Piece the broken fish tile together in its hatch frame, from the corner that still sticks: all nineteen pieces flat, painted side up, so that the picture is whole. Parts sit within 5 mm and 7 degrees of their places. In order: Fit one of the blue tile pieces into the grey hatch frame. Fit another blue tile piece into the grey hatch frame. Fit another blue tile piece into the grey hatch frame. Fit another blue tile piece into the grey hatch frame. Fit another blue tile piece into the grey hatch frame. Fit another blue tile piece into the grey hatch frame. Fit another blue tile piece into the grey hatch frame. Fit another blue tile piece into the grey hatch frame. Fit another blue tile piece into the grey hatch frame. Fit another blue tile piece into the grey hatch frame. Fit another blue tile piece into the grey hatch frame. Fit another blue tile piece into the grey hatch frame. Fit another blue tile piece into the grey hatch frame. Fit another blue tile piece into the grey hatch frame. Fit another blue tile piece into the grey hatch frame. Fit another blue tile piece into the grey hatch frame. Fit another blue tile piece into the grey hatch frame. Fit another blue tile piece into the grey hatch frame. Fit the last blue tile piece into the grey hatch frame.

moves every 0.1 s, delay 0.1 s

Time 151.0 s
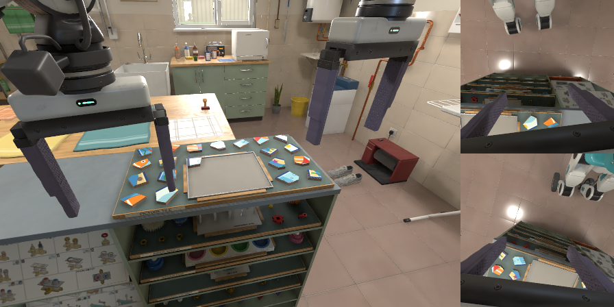C532 R550544334500600500407500462128e601488280 L459560310501600500408500462128e414491250 E478532

hold
L493500497500498500500
L482500492500495500500
L469500487500492500500
L459500483500489500500e472498475
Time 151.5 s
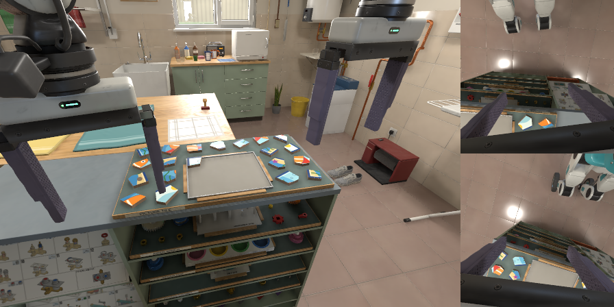C532 R550544334500600500407500462128e601488280 L454560308500600500410500457128e411491248 E478532

L453500481500488500500e471499470
L452500480500487500500e472502470
L452500480499487500500e474504470
L452499480499487501500
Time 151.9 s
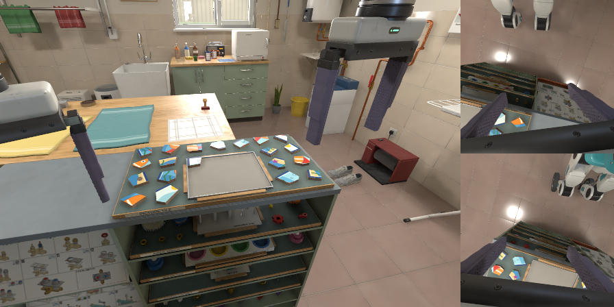C532 R550544334500600500408500462128e602488280 L433560300501600501419501441128e398491235 E478532

L453499480499487501500
L453500480500487501500
L452500481500487500500e482509471
L452500481499488500500e485508472
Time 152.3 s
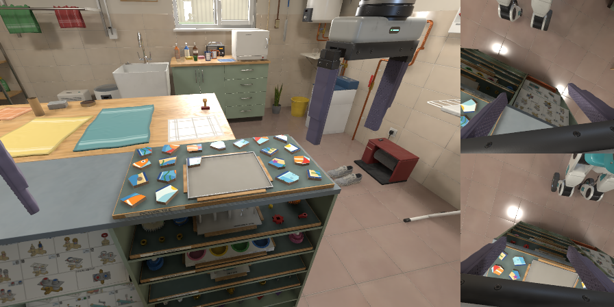C532 R550544334500600500408500462128e601488280 L412560291501600501433501426128e388495222 E478532

L458500483499489501500
L468500486500491501500
L480500491500495501500
L492500497500498501500e496505498
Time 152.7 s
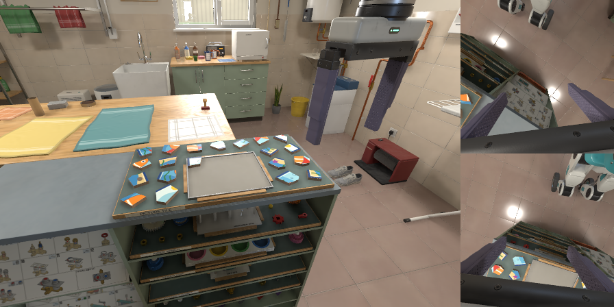C532 R550544334500600500408500462128e602488280 L396560284501600501444501417128e382499211 E478532

L499500500
hold
L500500500
hold
R501500498499502501500
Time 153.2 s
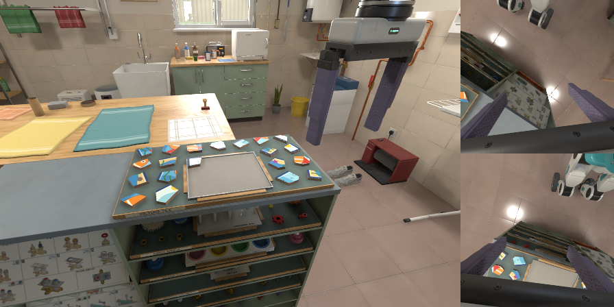C532 R550544334500600500408500462128e602488280 L395560284500600500445500416128e380501210 E478532

R503501495498505502500
R505502493497508503500
R506503489496510505500
R506504486494513506500e514508492
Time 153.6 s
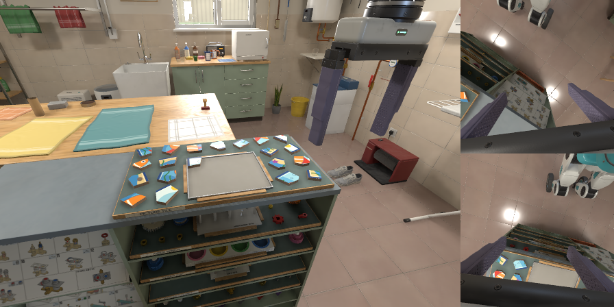C532 R552545332496600497405495471128e604489279 L395560284500600500445500416128e381501210 E478532

R506504483492515507500e514509491
R504504480490517509500e517512490
R503505477487519510500
R502505475485520510500
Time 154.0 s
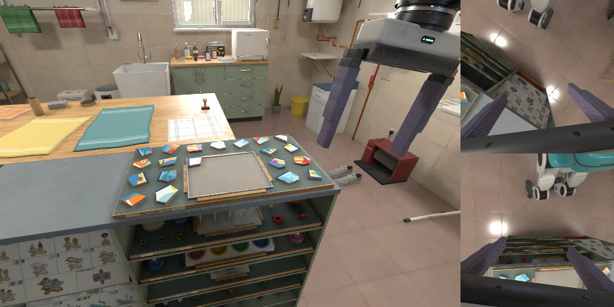C532 R554546324481597487402481496128e611494275 L395560284500600500445500416128e381501210 E478532

R499504473483521510500
R496503471480520511500
R495502470478519510500
R494501472478517509500
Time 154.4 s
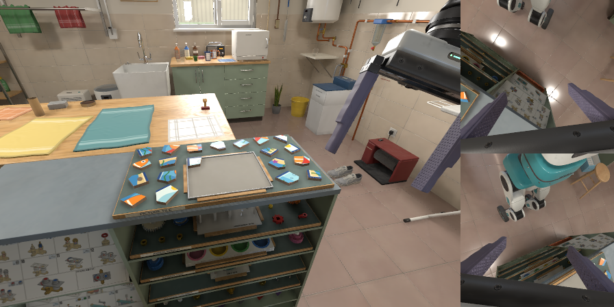C532 R553548312459587470411469533128e621505271 L395560284500600500445500416128e381501211 E478532

R494501475479514508500
R495501479480511506500e511530500
R496503484483508503500e509531503
R498506490487506501500e507529504
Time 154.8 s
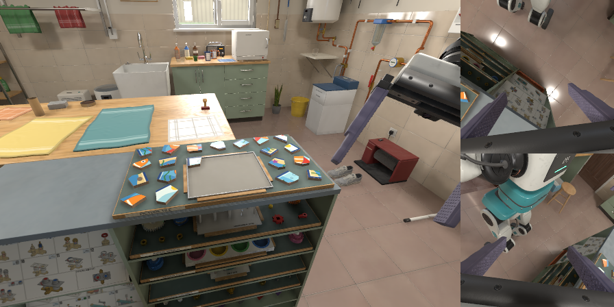C532 R551548302443570456423475559128e627518269 L395560284500600500445500416128e380501211 E478532

R500509495491505499500e505528505
R501512499494504497500e502525508
R500515503497503496500e500523510
R499516506499503495500e498521513
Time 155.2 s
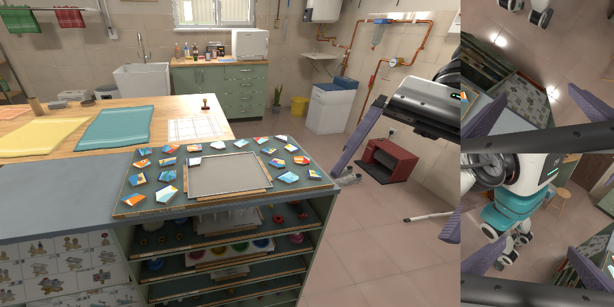C532 R551553300441565452428484567128e629530271 L395560284500600500445500416128e380501210 E478532

R498515508500502494500e497519514
R497514509501501493500e494516516
R495513509501501492500e493514517
R493512509502501492500e491510518 Le501499500
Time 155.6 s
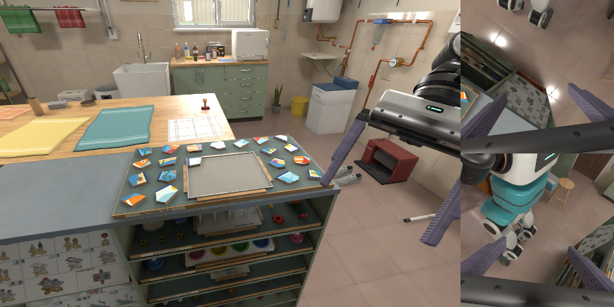C532 R549559303446571454429491569128e628538277 L395560284500600500445500416128e381501210 E478532

R492510510503501491500e491507518
R492509511504501490500e489502520 Le501499500
R492508511505501489500e489499519
R493505512506502489500e489496517 Le501499500
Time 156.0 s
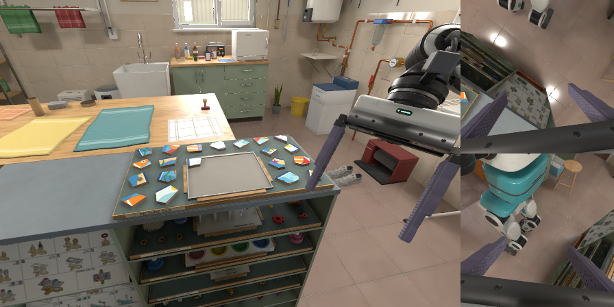C532 R546564308456579458429498570128e624541286 L395560284500600500445500416128e381500210 E478532

R494504512506502489500e488493515
R495502513507502489500e488491515
R496500513508503490500e489487512
R497499513508503490500e489485511
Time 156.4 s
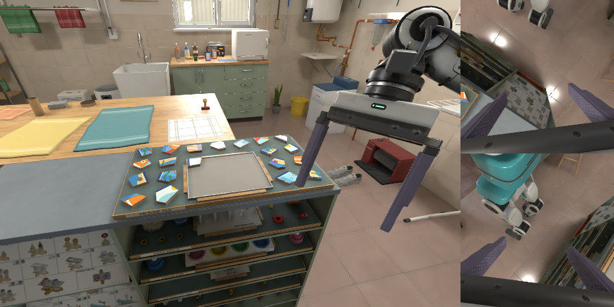C532 R544565313470590467431503573128e618539293 L395560284500600500445500416128e381500210 E478532

R498497513508503490500e490486510
R499496513508504490500e491485508
R500495512508504491500e492485506
R501494512508504491500e492484505
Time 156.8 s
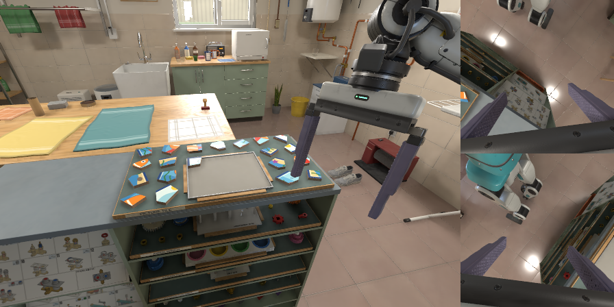C532 R543564319483596480436505577128e614532298 L395560284500600500445500416128e381500210 E478532

R502494512508504492500e493484503
R502494510508504493500e494486502
R503493509507503494500e496489501
R503493508506503495500e496490501
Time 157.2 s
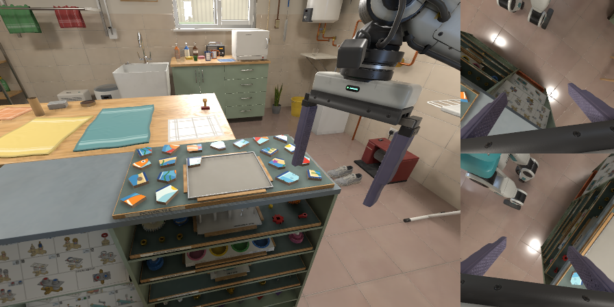C532 R544561324493599492441503581128e611525299 L395560284500600500445500416128e381500210 E478532

R502495507505503496500e497491500
R502496505504503497500e497493500
R502497503503502498500e498496500
R501498502502501498500
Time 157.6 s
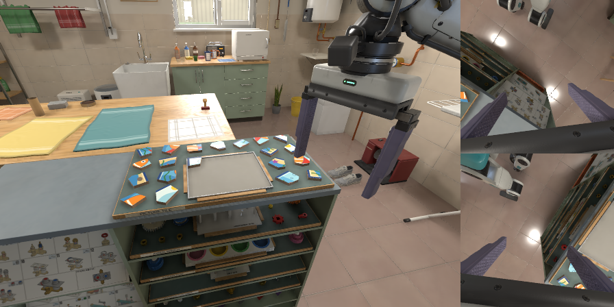C532 R545559326499600499445500583128e609521300 L395560284500600500445500416128e381500210 E478532

hold
R500500501
hold
hold
hold
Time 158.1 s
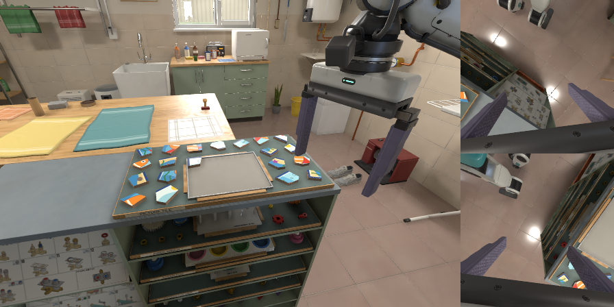C532 R545559327500600500445500584128e608521300 L395560284500600500445500416128e381500210 E478532

E510510
E532533
E556558
E568569
E557558
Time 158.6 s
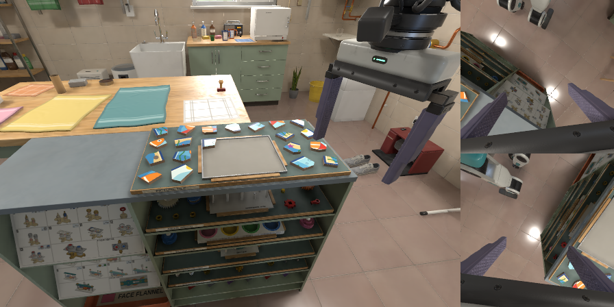C539 R556556322500600500455500589128e616518288 L402557296500600500436500423128e380497224 E484539

hold
hold
hold
hold
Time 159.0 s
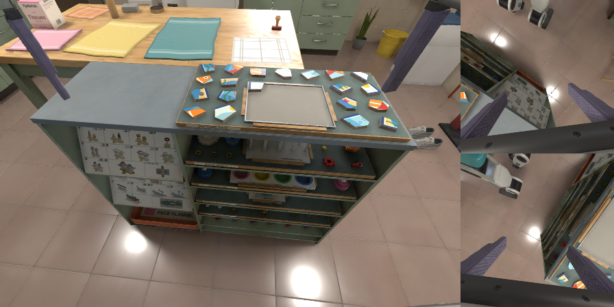C550 R573552312500600500473500596128e625514267 L417553316500600500423500437128e381493250 E495550

hold
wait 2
B501500497
B504500489
B508500477
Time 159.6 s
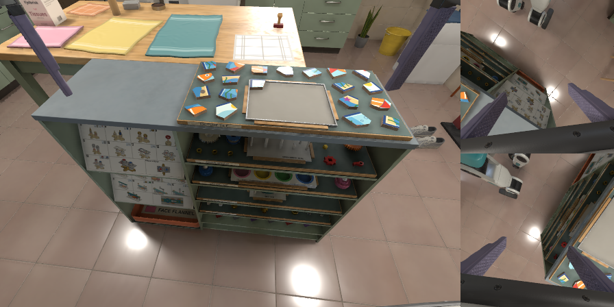C550 R573552312500600500473500596128e625514267 L417553316500600500422500437128e381493250 E495550

R501500500 B512500465
L501500501 B515499454
R501500500 L501500501 B518499444
B521499436
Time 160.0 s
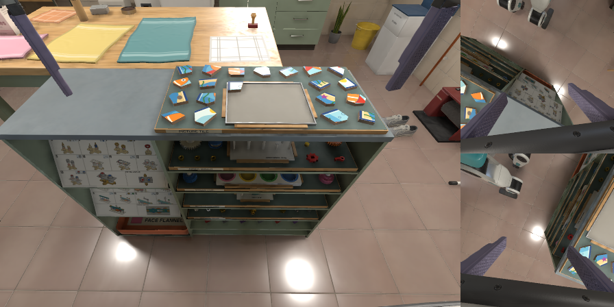C550 R573552311500600500473500596128e625514268 L417553316500600500422500437128e381493247 E495550

L501500501 B524499430
B525498426
R501501500 B525498424
B525498424
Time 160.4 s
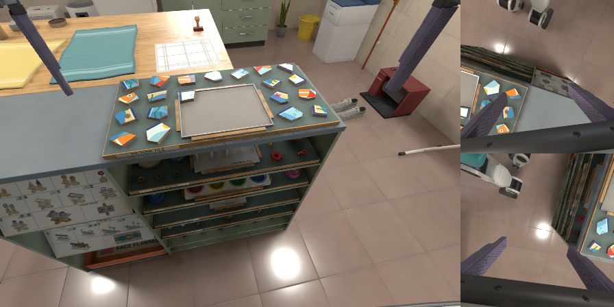C550 R573552311500600500473500596128e624514268 L417553316500600500422500437128e381493246 E495550

B525498426
B523498430
B521499436
R500499499 L500500499500500500500 B519499443
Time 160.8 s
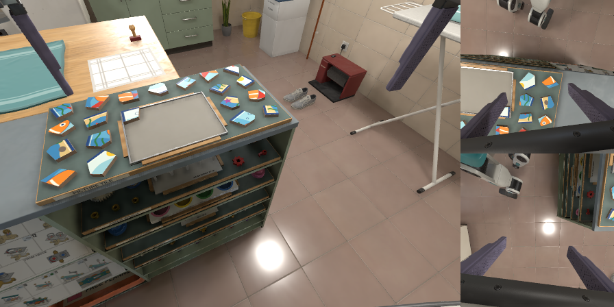C550 R574552311500600500473500596128e625514268 L417553316500600500422500437128e381493246 E495550

B516499452
B512500463
R499500500 B508500474
B505500486
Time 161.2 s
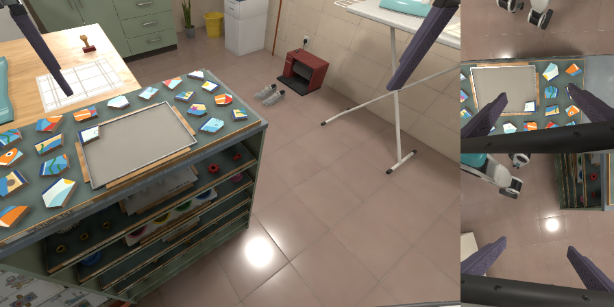C550 R573552311500600500473500596128e625514267 L417553316500600500422500437128e381493249 E495550

R499500500 L498500499 B503500500
L499500499 B507500514
B515500528
R499500502 L499500501 B524501541
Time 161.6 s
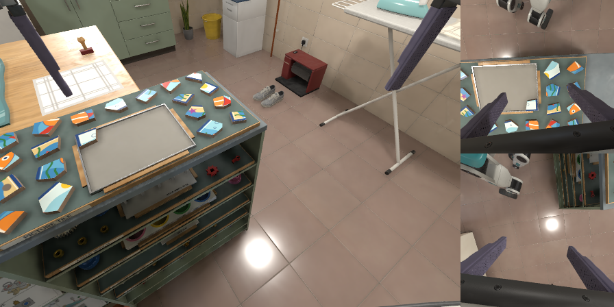C550 R573552312500600501473499596128e626514265 L417553316500600500422500437128e382493252 E495550

R499501503 B531502553
L498501500 B536502562
B539502568
R499500500 B540502571
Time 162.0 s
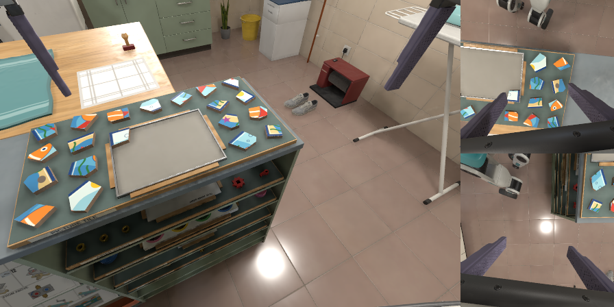C550 R573552312500600500473500596128e627514261 L417553316500600500422500437128e382493251 E495550

B540503572
B539503569
B536502563
B530502554
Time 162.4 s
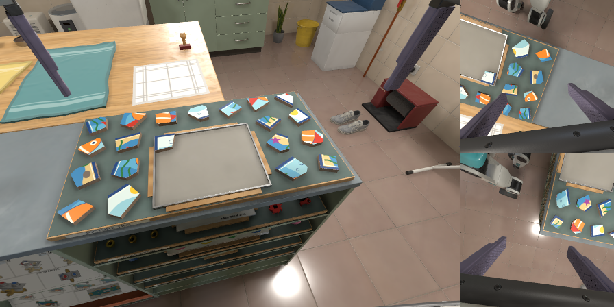C550 R573552312500600500473500596128e627514262 L417553316500600500422500437128e382493251 E495550

B524501543
B517501531
R501499499 L501499500 B509500517
R502500499 L502499500
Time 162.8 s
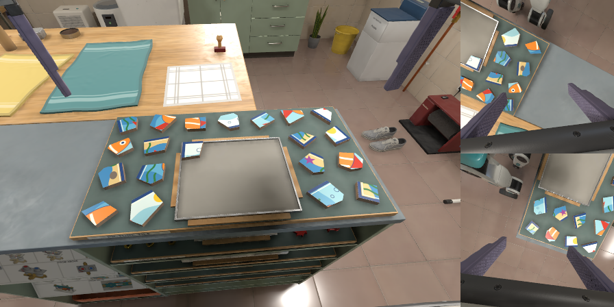C550 R573552312500600500473500596128e626514265 L417553316500600500422500437128e382493250 E495550

hold
R501500499
hold
L499501501
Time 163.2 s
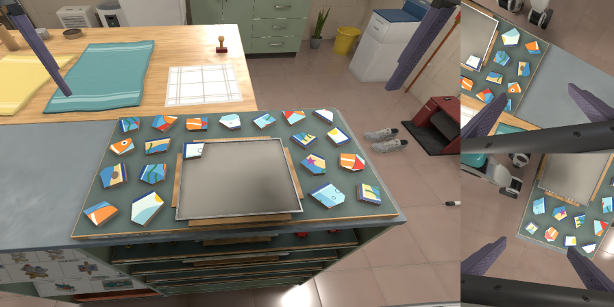C550 R573552312500600500473500596128e625514267 L417553316500600500422500437128e381493250 E495550

hold
hold
R493516497500511500460 L502514508500497500460
R487532495500523500460 L504527516500494500460e501513517
R485537494500526500460 L505532519500493500460
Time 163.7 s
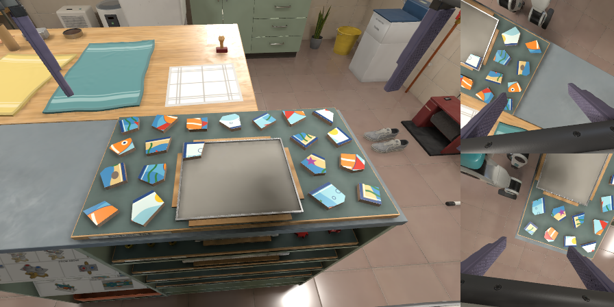C550 R572554311500600500480500598128e626515267 L417555318500600500423500436128e382494252 E495550

R485535494500525501500 L505530519500493500460
R485534493500524501460 L505529518501494500475e503514518
R486535494500524501468 L505529517501494500500e502516518
R485538495500524501500 L504530517500494500500
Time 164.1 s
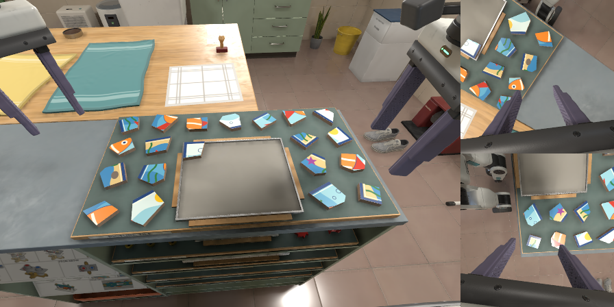C550 R565570308500600500518500598088e626518267 L420569326500600500430499428067e383500260 E495550

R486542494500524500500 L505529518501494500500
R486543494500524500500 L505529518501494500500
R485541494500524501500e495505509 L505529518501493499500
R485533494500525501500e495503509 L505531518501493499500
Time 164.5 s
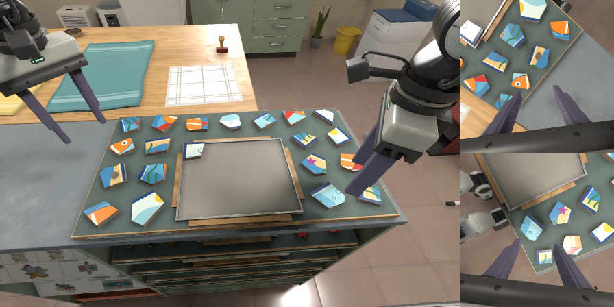C550 R559588306501600500552500585068e625522271 L422582333499600500438499422067e386505268 E495550

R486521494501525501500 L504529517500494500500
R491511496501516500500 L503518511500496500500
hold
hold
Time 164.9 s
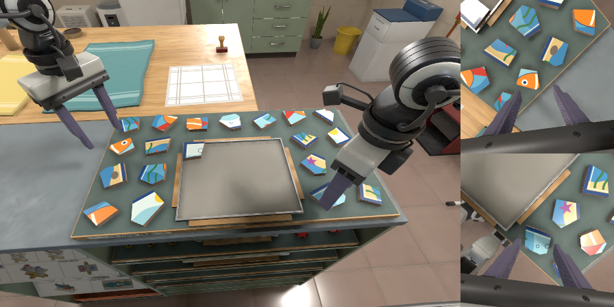C550 R554599303500600500577500564068e622523275 L424593340500600499445499417067e390510275 E495550

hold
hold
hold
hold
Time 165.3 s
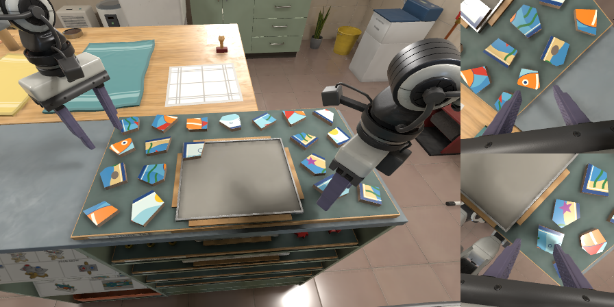C550 R554599304500600500577500564068e623523275 L424593340500600500445500417067e390510275 E495550

R504500505
R508501511
R510501513
R509501512
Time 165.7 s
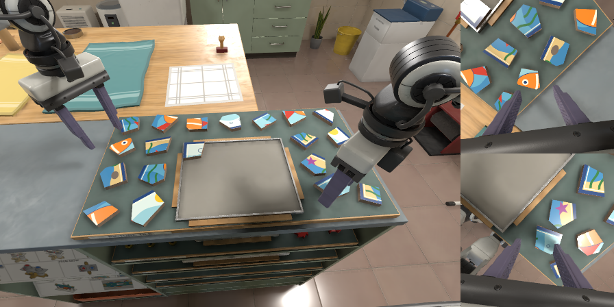C550 R555599306500600500577500564068e623524274 L424593340500600500445500417067e390510275 E495550

R505504507
R502507502500500500500
R501507501
R500506501
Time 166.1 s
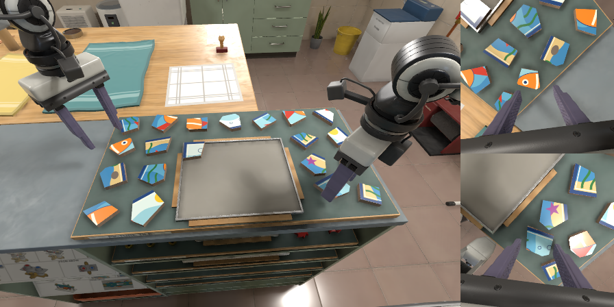C550 R558601309500600500577500564068e624525274 L424593340500600500445500417067e390510275 E495550

R500504500
R500502499500500500484
hold
hold
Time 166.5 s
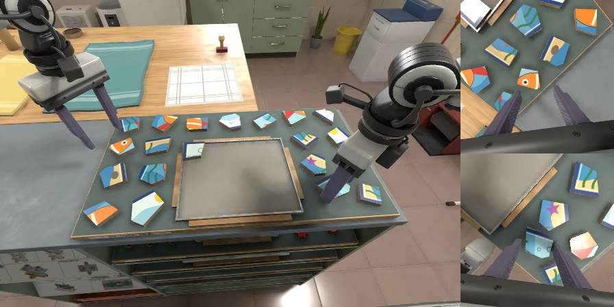C550 R558602309500600500577500564068e624526274 L424593340500600500445500417067e390510275 E495550

hold
hold
hold
R500499500
R500491500
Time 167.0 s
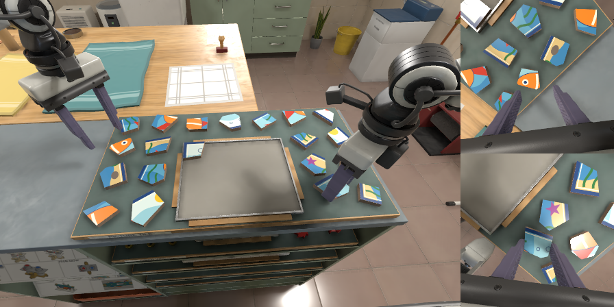C550 R558602309500600500577500564054e624526274 L424593340500600500445500417067e390510275 E495550

R497482501500499500500 L499500500
R486481503500494500500 L497500500
R472485505501488499500 L494500500
R457492508501482499500e468486534 L491501500
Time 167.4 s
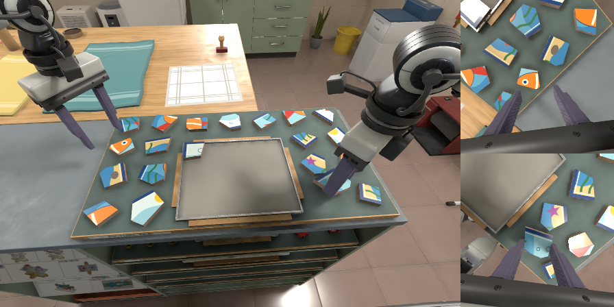C550 R555597310500600500575500567054e622523276 L423593340500600500445500417067e390510275 E495550

R446498510501478499500e457486540 L489501499
R442500511502476499500 L489500499
R442500510502475500500 L489500499
R442500510502475500500 L489500499
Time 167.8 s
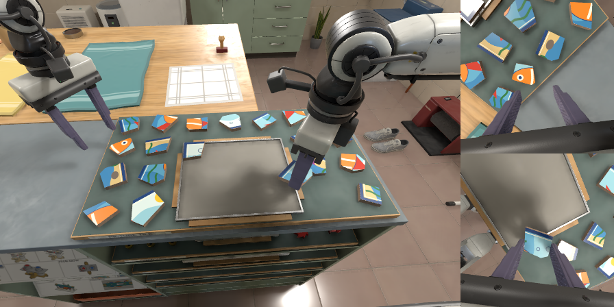C550 R534595314502600502550497586054e604518292 L419593340500600500445500417067e388510273 E495550

R442500510501476500500 L489500498
R441500511502476501500 L489500498
R442500511502475501500e447501515 L489500499
R442501511502475501500e447502511 L489500499e494505496
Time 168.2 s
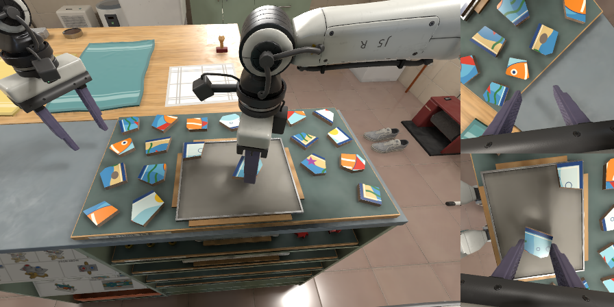C550 R508595318501600504515495599054e581518303 L414593339500600500445500417067e386511271 E495550

R443503511502476501500e449505507 L489500499e494507496
R453505509502480501500 L491500500
R466505507501485501500 L494500500
R482503505501492501500 L497500500
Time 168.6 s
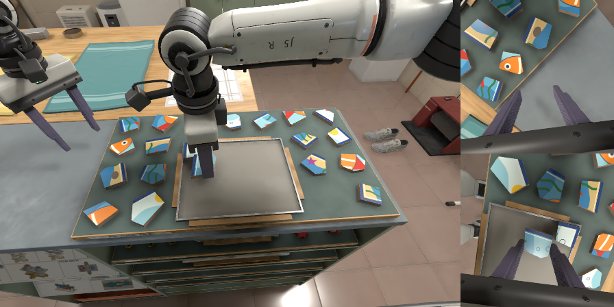C550 R485596322499600506480494598054e559520307 L410593339501600500445500417067e384513269 E495550

L499500500
hold
hold
hold
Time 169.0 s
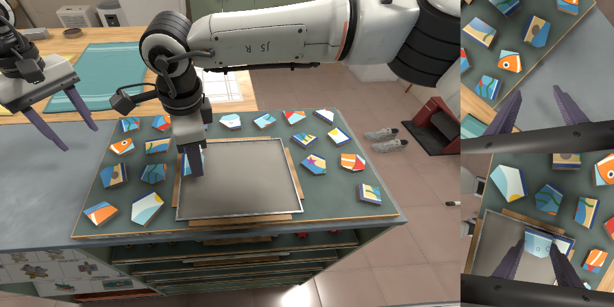C550 R480597323498600507473493596054e555521307 L409593339500600500445500417067e383513269 E495550

hold
R500507501
R501513501500501500500
R500510502
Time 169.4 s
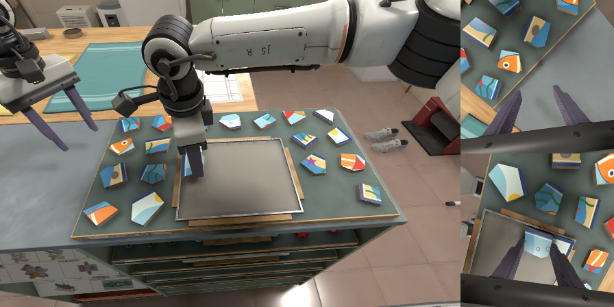C550 R480599323498600507474493596054e555522307 L409593339500600500445500417067e383513269 E495550

R498503503
R498501502
R499501500500500500507
hold
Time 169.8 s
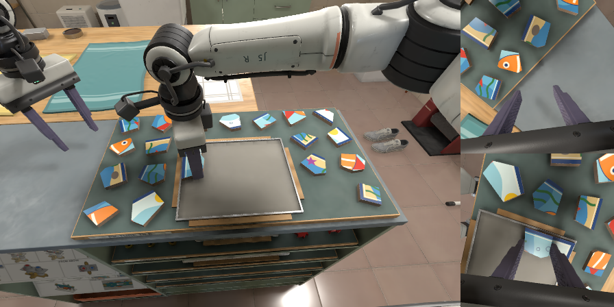C550 R479601324498600507474493596054e554524307 L409593339500600500445500417067e383513269 E495550

hold
hold
hold
hold
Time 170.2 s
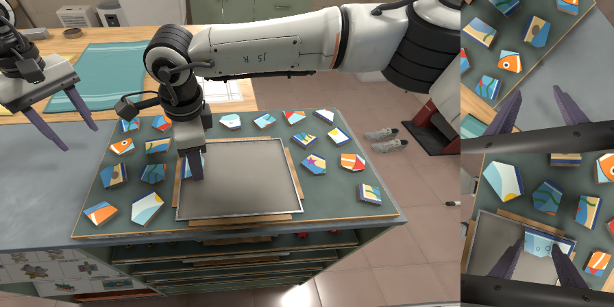C550 R479601324498600507474493596061e554524307 L409593339500600500445500417067e383513269 E495550

R500499500
R500494500
R501488501500502500511
R505486508499511500500 L503500500
R509487517498521500500 L507500500
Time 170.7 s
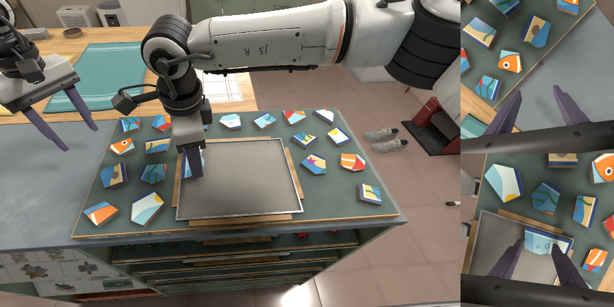C550 R480598325498600507478493597061e554522307 L409593339500600500445500417067e383513269 E495550

R513492527498532500500 L510500501
R516497533498541500500 L512500501
R518500535498544500500 L513500501
R518501535499544500500 L514500501
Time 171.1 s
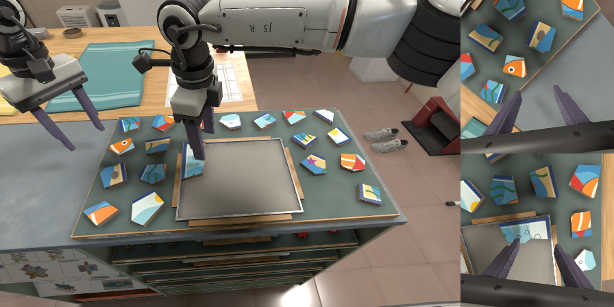C550 R486595337501600503530497595072e555521307 L413593339500600500445500417067e385513271 E495550

R517501535499544501500 L514500501
R517501536500545501500 L514500501
R518504536500545501500 L513500502
R517507534500543501500 L513500502
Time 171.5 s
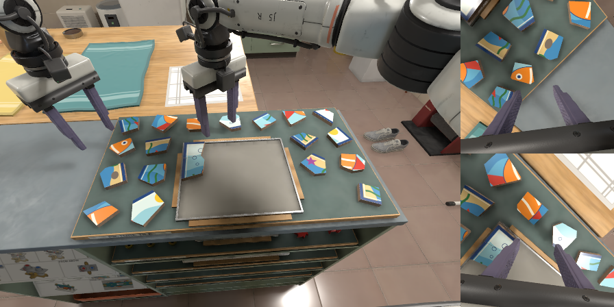C550 R493595353501600500583499555072e553523307 L419593340500600500445500417067e387513273 E495550

R515509529500535501500 L511500501
R510508521501526500500 L508500500
R505505512501514500500 L504500500
R501502504501504500500
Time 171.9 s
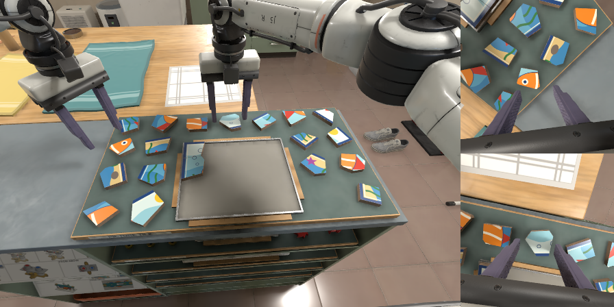C550 R499599363500600499600500510072e548528307 L423593340500600500445500417067e389512275 E495550

hold
hold
R500503501
R500507501
